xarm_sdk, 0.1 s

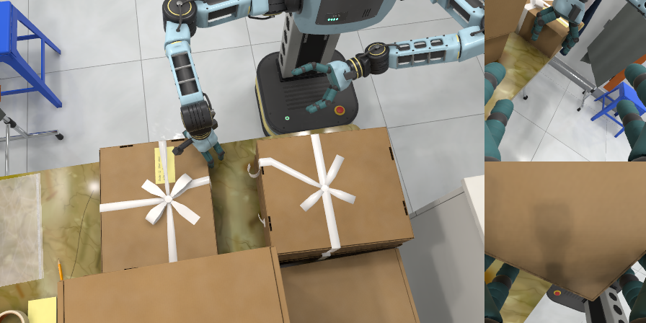R 439 -492 53, -1 1 -100, -86 -51 0, 89, tips 18 -52 131, 19 53 131, -19 52 131, -19 -52 131. L 352 -187 157, 21 -96 -17, -81 -27 52, 98, tips 19 57 131, 19 -57 131, -19 -57 131, -19 57 131. Camera 889 -461 1185, -33 6 -94, 16 99 1
right.set_servo_cartesian([439.0, -492.0, 52.9, 179.9, 0.8, -59.0])
right.set_gripper_position(678)
right.move_thumb(18.5, -52.4, 131.1)
right.move_index(18.6, 52.9, 131.4)
right.move_middle(-18.6, 51.8, 131.3)
right.move_ring(-18.6, -51.8, 131.1)
left.set_servo_cartesian([351.8, -187.1, 156.8, 108.6, -57.0, -3.4])
left.set_gripper_position(748)
left.move_thumb(18.6, 57.1, 130.8)
left.move_index(18.6, -57.4, 130.8)
left.move_middle(-18.6, -57.0, 131.0)
left.move_ring(-18.6, 57.3, 131.3)

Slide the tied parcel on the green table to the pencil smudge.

right.set_servo_cartesian([450.5, -503.8, 52.7, 180.1, 0.2, -59.1])
right.set_gripper_position(663)
right.move_thumb(18.6, -51.9, 131.1)
right.move_index(18.6, 51.8, 131.8)
right.move_middle(-18.6, 52.1, 131.3)
right.move_ring(-18.6, -52.1, 131.0)
left.set_servo_cartesian([351.6, -187.2, 156.7, 108.6, -57.0, -3.5])
left.set_gripper_position(749)
left.move_thumb(18.6, 57.2, 130.8)
left.move_index(18.6, -56.9, 131.5)
left.move_middle(-18.6, -56.6, 131.2)
left.move_ring(-18.6, 56.9, 131.1)
